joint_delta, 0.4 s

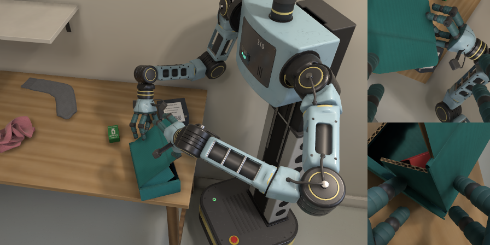R joints 6 11 -10 105 40 -86 -23, 467 -100 100, 23 53 -82, 70 50 52, 45, tips 18 -30 131, 19 32 131, -19 30 131, -19 -29 131. L joints 52 61 -60 119 -76 54 -29, 423 76 258, 6 -76 -65, 30 -61 74, 99, tips 19 58 131, 19 -58 131, -19 -58 131, -19 57 131. Torso joints 785. Base. Camera 619 764 1031, -23 -66 -71, -94 34 0

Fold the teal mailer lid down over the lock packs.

R500500499500498499500484t500500501i500490499m500500500r500500500 L527380451471445483556501t500500500i500499500m500500500r500501500 B500500500
